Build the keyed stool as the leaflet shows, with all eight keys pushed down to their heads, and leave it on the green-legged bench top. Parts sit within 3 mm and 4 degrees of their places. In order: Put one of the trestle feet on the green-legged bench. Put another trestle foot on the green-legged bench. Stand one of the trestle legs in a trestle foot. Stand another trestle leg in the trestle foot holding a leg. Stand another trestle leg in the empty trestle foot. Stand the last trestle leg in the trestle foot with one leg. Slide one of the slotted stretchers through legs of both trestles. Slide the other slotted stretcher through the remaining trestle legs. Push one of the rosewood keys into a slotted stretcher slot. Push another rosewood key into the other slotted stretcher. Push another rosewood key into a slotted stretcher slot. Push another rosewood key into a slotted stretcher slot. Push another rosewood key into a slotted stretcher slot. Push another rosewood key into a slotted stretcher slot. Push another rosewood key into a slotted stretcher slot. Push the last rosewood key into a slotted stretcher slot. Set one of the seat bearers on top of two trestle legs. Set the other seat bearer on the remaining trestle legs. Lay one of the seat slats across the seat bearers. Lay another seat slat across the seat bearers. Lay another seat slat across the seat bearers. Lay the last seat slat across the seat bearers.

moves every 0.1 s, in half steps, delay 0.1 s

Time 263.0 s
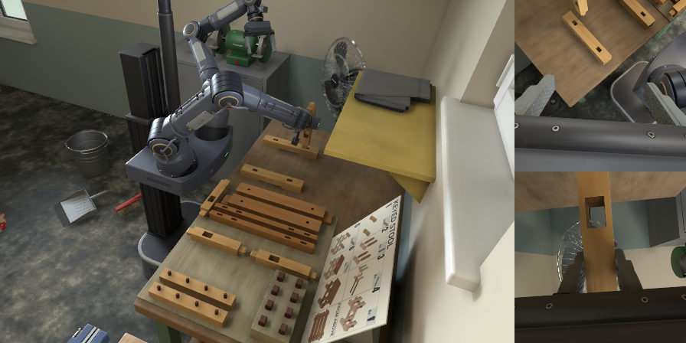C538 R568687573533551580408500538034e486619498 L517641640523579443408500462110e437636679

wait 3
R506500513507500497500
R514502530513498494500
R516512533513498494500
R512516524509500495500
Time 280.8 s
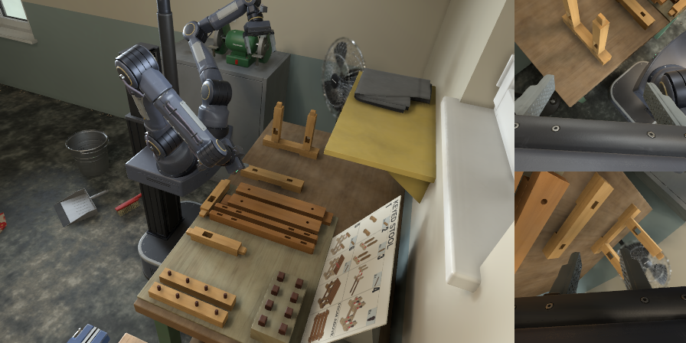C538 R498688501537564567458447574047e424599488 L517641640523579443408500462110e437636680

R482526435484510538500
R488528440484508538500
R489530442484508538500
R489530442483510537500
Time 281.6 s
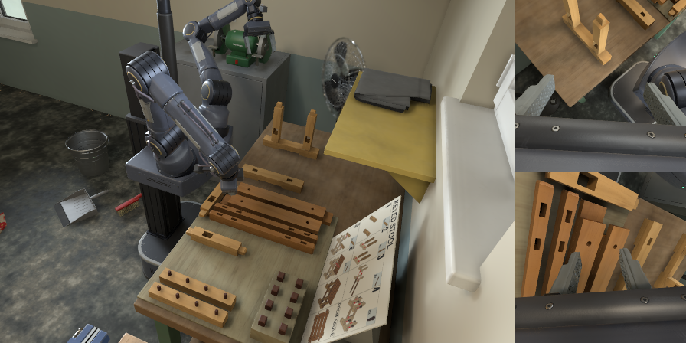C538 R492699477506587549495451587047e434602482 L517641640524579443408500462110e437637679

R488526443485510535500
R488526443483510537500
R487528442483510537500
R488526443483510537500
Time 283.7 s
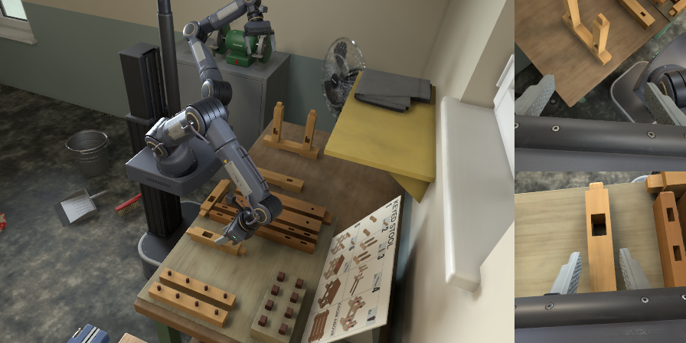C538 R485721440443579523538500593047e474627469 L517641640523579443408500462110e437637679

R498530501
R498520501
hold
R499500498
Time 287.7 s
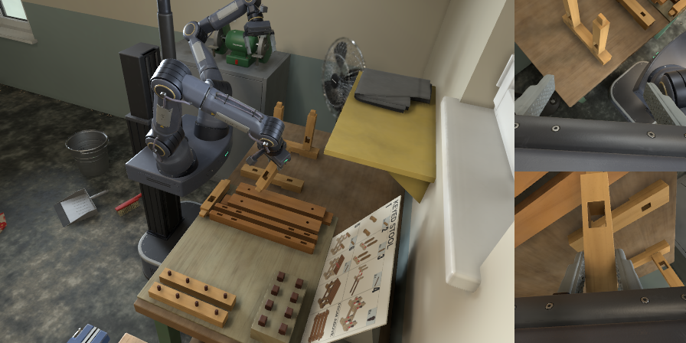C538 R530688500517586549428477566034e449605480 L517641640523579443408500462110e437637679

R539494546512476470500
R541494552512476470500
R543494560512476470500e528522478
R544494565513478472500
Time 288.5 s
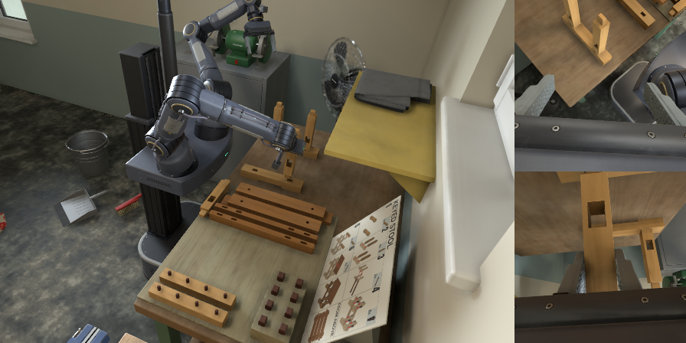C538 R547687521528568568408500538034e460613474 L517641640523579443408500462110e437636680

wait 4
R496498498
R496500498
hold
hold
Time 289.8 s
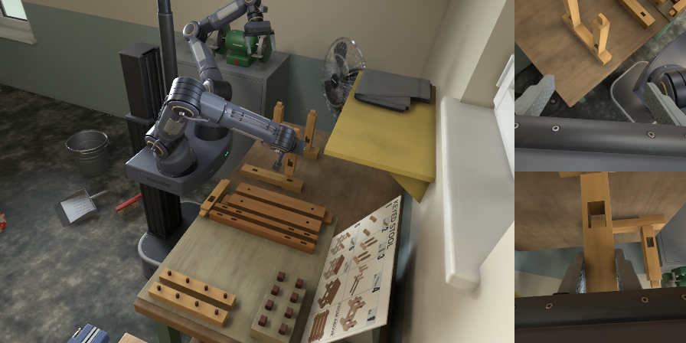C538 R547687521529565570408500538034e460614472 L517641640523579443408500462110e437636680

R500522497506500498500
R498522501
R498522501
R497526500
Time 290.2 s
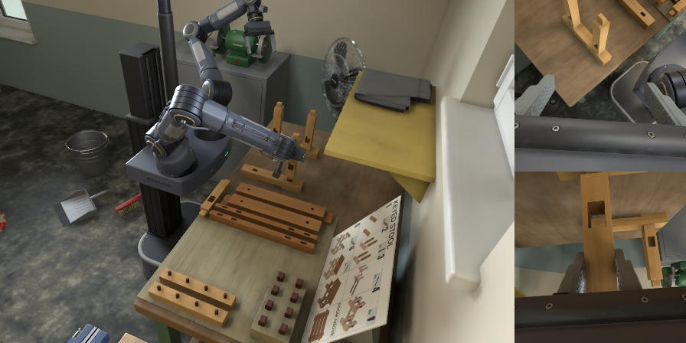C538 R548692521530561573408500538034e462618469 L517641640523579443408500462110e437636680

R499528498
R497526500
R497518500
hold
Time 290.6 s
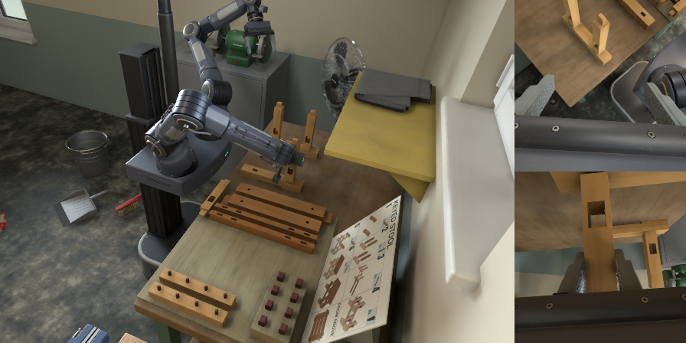C538 R548697521530561573407500538034e464620467 L517641640523579443408500462110e437636680

hold
R499502498500500500510
hold
hold
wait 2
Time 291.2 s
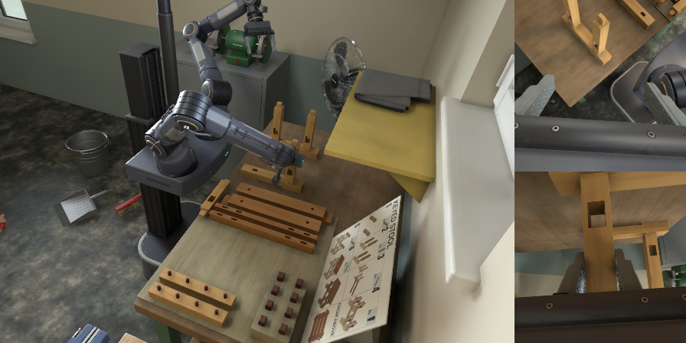C538 R547698521530561573407500538044e465621467 L517641640523579443408500462110e437636680

hold
R493490491
R486474473
R482464458
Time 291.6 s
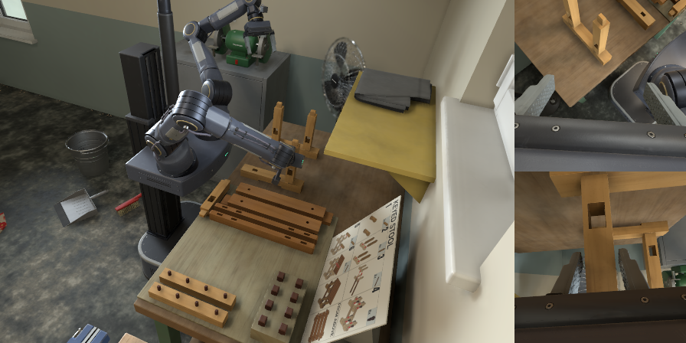C538 R547697520530561573408500538044e464621467 L517641640523579443408500462110e437636680

R481464457
R485474468
R492484483
hold
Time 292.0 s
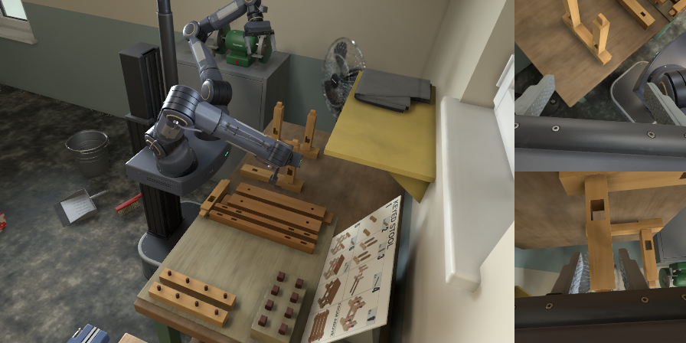C538 R544691512530561573408500538044e458617467 L517641640523579443408500462110e437636680

hold
hold
B500497497
B498488490
B496475479
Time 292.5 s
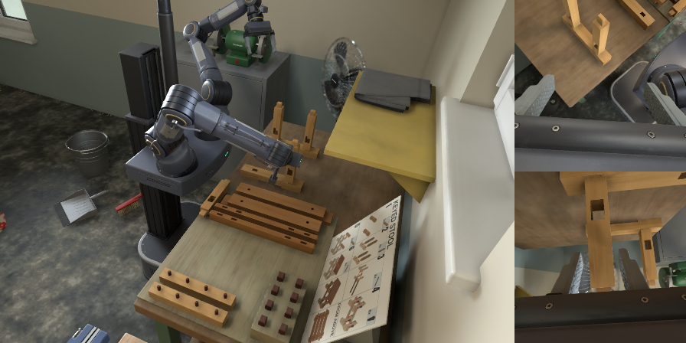C538 R543691511530561573408500538044e457617467 L517641639523579443407500462110e437636679

B494461468
B492450458
B490441451
B489437447
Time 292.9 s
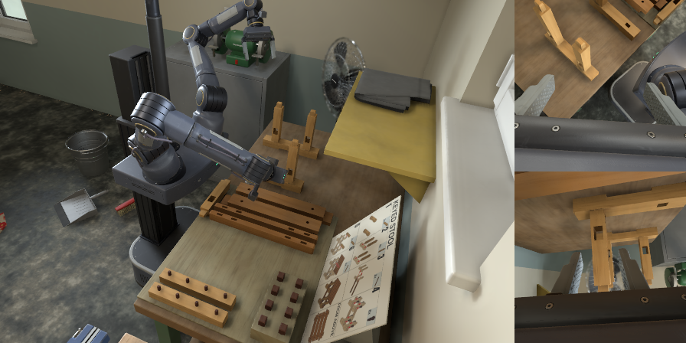C538 R528691486537561570412500547044e441617453 L514641616517579441404500472110e439636666

B489434444
B489436446
B489439448
B491447455
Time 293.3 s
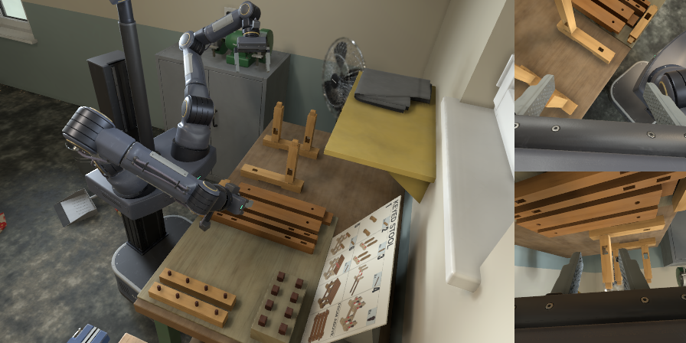C538 R499691451547561563420500560044e409617432 L505641582508579439401500487110e439636643

B493458464
B496470475
B498484486
hold
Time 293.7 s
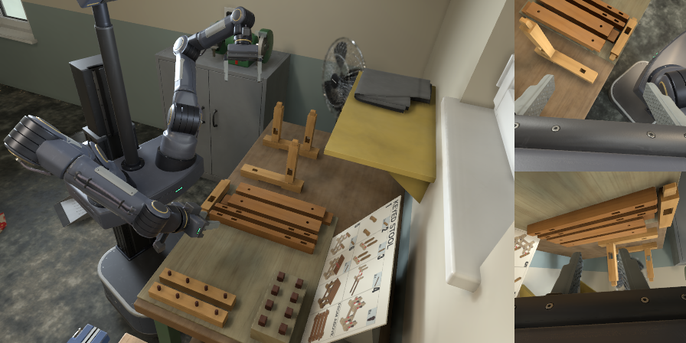C538 R478691432553561559426500567044e384617420 L496640561503579439400500496110e436636626

hold
hold
hold
R497500502498500501503
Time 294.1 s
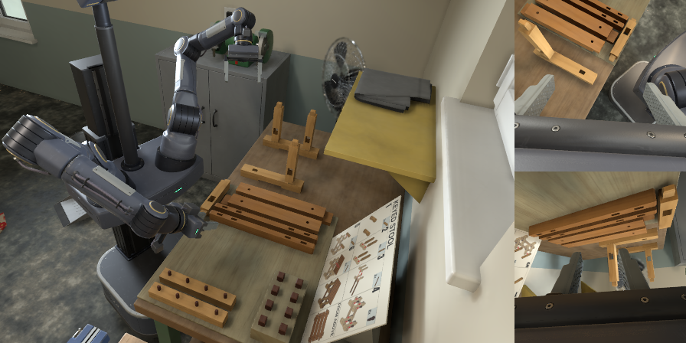C538 R478691432553561558426500568044e382617419 L497641561502579439400500496110e436636625

R497506522491498505500
R499514544482494512500
R498522565473492517500
R499526575468492521500
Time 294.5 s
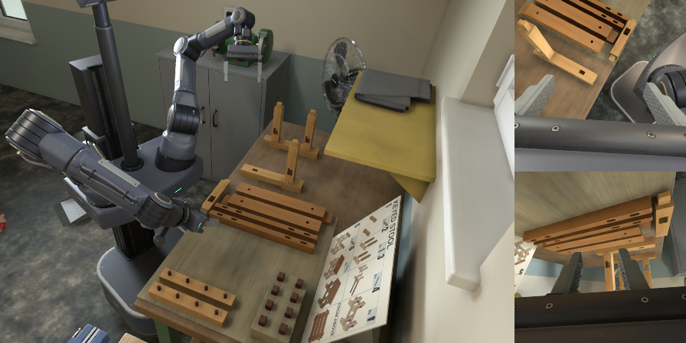C538 R478693437548569554425501566047e383615422 L497641561502579439400500496110e436636625

R497528579466492522500
R499526575466492522500
R497526574463490522500
R499524572463490522500
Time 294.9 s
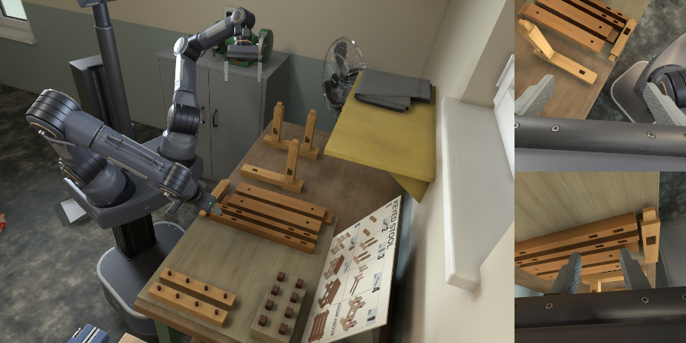C538 R478699453534586538420504560047e391608433 L497641561502579439400500496110e436636625

R498520568465492523500
R500518564466492522500
R503516564465492520500
R501516566465490523500
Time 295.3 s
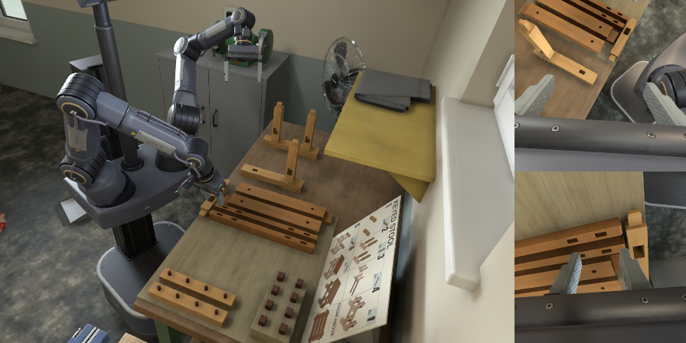C538 R479704469516598514415506553047e405604451 L497641561502579439400500496110e436636625

R500516567465490523500
R501520571465492523500
R500524577465492520500
R501526581465492520500
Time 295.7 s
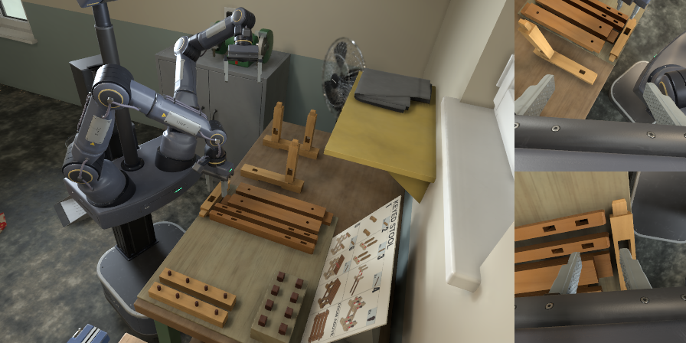C538 R479707481501600492412504547047e414605465 L497641561502579439400500496110e436636625

R500530587466490522500e563544601
R500532590468490521500
R500528577473492517500
R499520560477496513500
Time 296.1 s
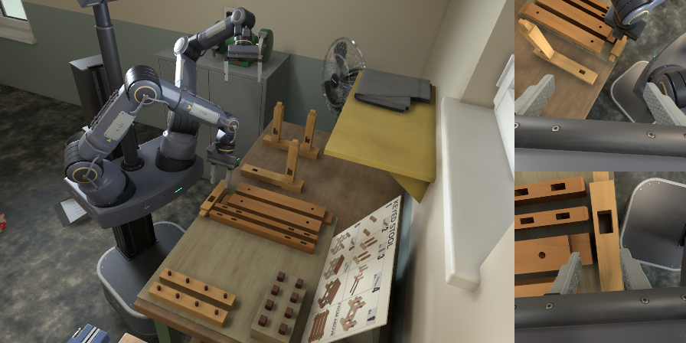C538 R480714501487593467408501540047e429616491 L497641561502579439400500496110e436636625

R499512534486498508500
hold
hold
R499498498
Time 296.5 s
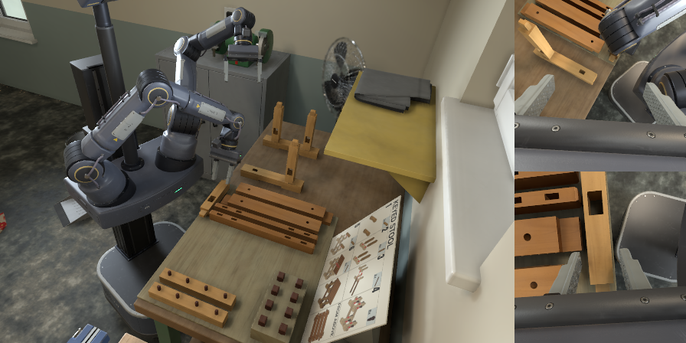C538 R480716505484590461408500539047e432620497 L497641561502579439400500496110e436636625

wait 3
R499498498
hold
hold
R500508497
R500518497
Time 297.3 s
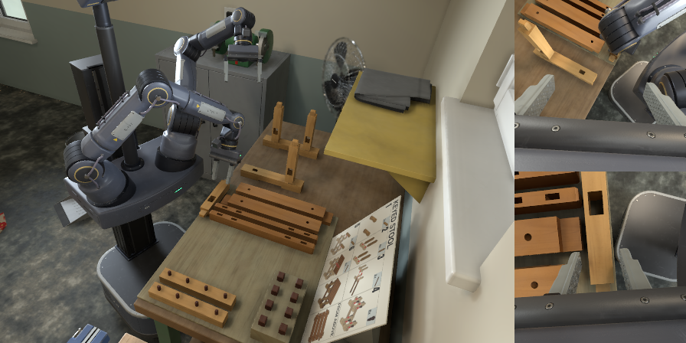C538 R480716505484591461408500539047e432620497 L497641561502579438400500496110e436636625

R500532497
R499540498
R499544498
R499538498
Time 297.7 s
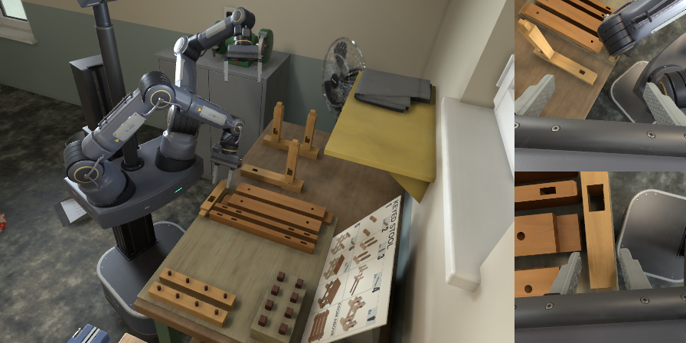C538 R480722505483591461408500539047e435623498 L497641561502579438400500496110e436636625

R497524500
hold
R497500500
R499500498500498500460
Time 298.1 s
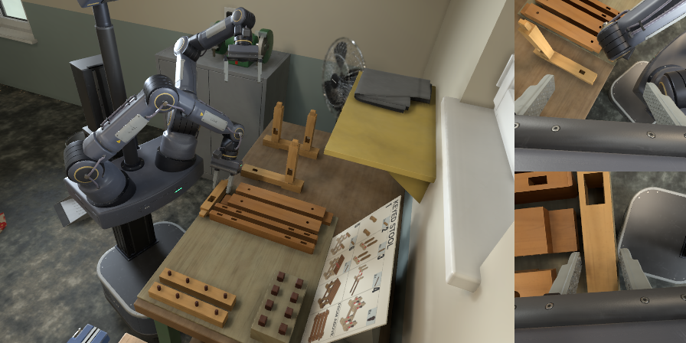C538 R480727505484591461408500539047e436625499 L497641561502579438400500496110e436636625

R499498498500498500460
R499498498500500500460
R497498500502500499463
hold
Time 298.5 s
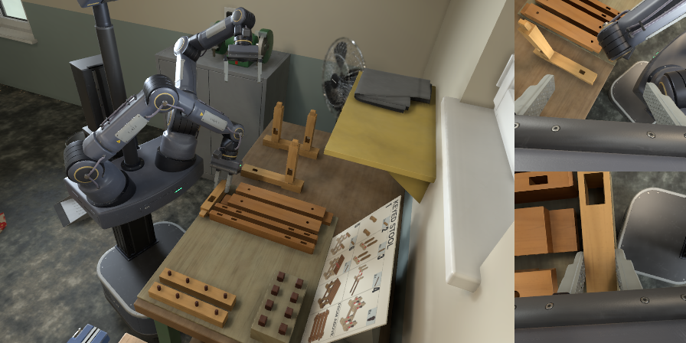C538 R480727505484591461408500538034e436625499 L497641561502579438400500496110e436636625

hold
hold
hold
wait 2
R499470498
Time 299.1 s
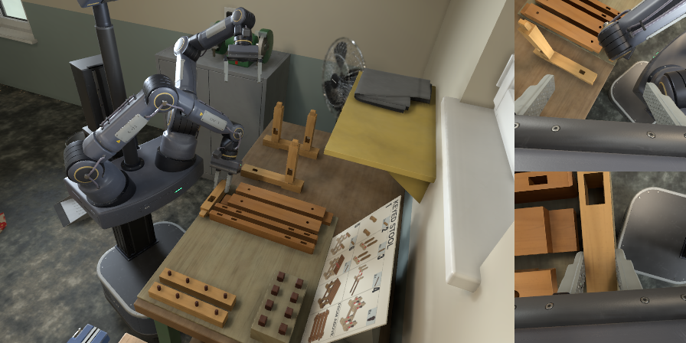C538 R480727505484591461407500538034e435625499 L497641561502579438400500496110e436636625

R499438498
R500410500506500498500e472458471
R501400502513502497500
R504404499523502494500
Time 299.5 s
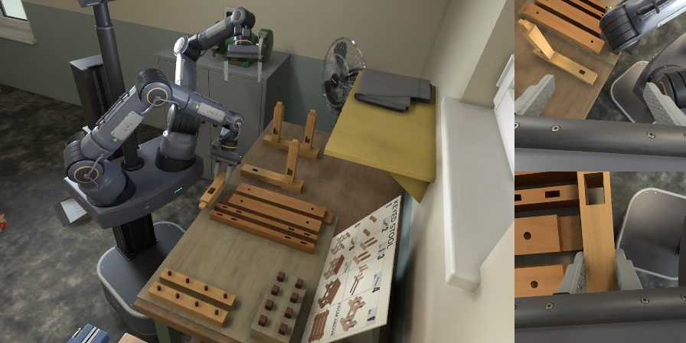C538 R481711505485593466408500538034e430617493 L497641561502579438400500496110e436636625

R504416499534502491500
R507422499537502488500
R508426501537502488500
R510426502538502487500
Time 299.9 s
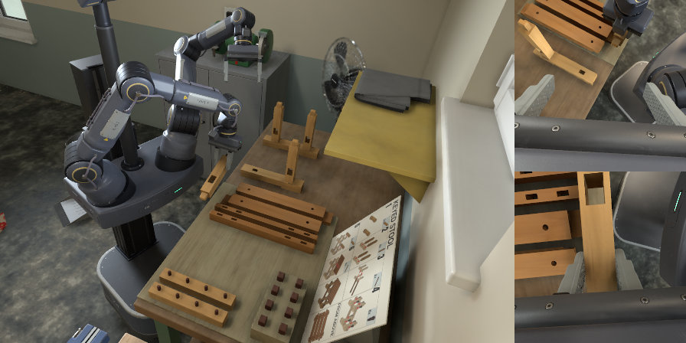C538 R482695505492599489408497539034e421608480 L497641561502579438400500496110e436636625

R507430502538502487500
R508440504538502487500
R511450507537500486500
R513466510537500486500
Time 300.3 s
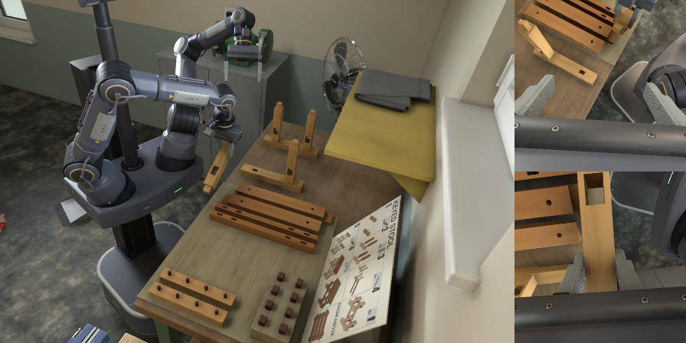C538 R484684506501599513408495539034e415604471 L497641561502579438400500496110e436636625

R516476513537502486500
R517486515537502486500
R518490516537502483500
R519496518536500484500
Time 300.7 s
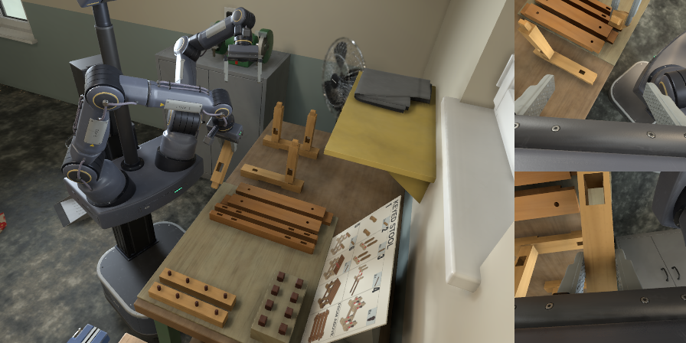C538 R488679509511591539408495538034e411604461 L497641561502579438400500496110e436636625

R524496524536500484500
R536498535536502481500
R547500547536502481500e537538460
R562504561535500483500
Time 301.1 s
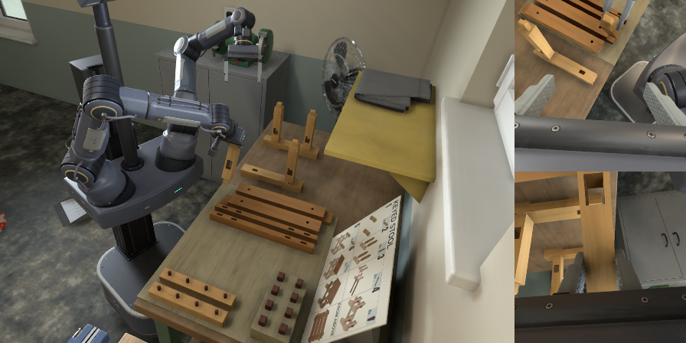C538 R494679515522577560408497538034e412607453 L497641561502579438400500496110e436636625

R573508572532500482500
R568508569526500484500
R554506554518500488500
R529500530512500493500
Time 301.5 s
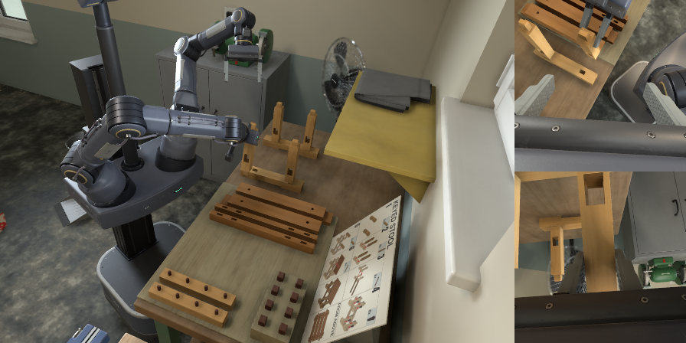C538 R508681528529560574407499537034e425617449 L497641561502579438400500496110e436636625

hold
hold
hold
R497500500
hold
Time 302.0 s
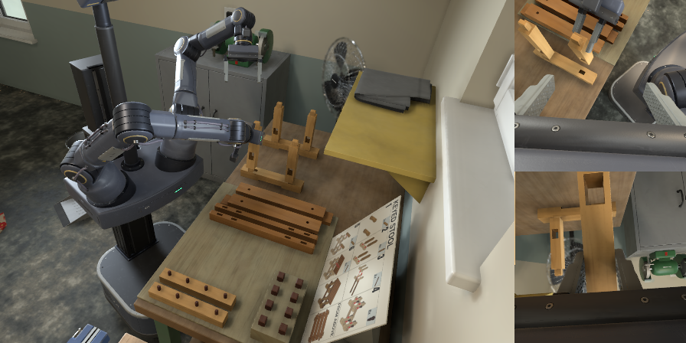C538 R511681531531557576407500538034e429621449 L497641561502579439400500496110e436636625

hold
R496500501
hold
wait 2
R499498506505500496500
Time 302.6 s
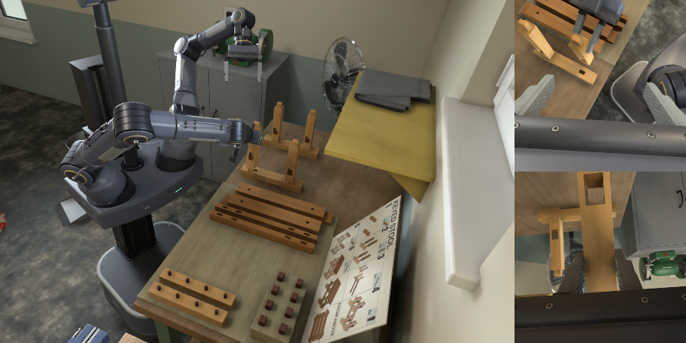C538 R511681531531557576407500537034e429621449 L497641561502579438400500496110e436636625

R503498510511500494500
R505500516517500492500
R507500518519502492500
R505506516516502495500
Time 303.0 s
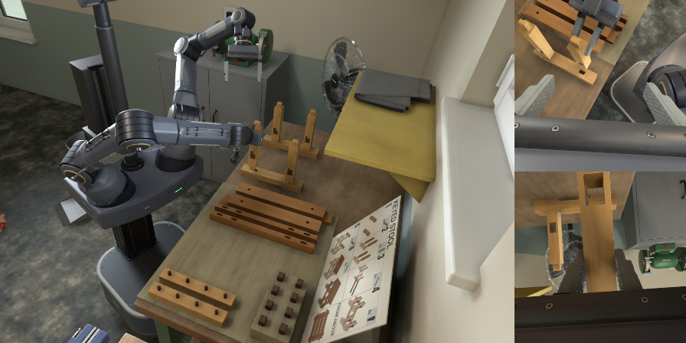C538 R512682534533548581407500538034e432627444 L497641561502579438400500496110e436636625

R503512510512500496500
R499518506
R497520500
R496524498
